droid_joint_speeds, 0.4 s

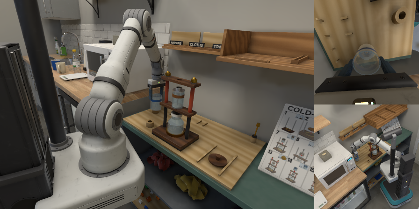R joints -46 43 86 1 52 126, 481 446 127, 0 1 -100, -98 -18 0, 75. Torso joints 491. Base. Camera -2 -472 520, 43 81 -40, 89 -46 4

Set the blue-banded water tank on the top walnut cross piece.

[0.01, -0.09, -0.02, 0.00, 0.11, -0.03, 0.43, 0.000, 0.000, 0.000, 0.000]
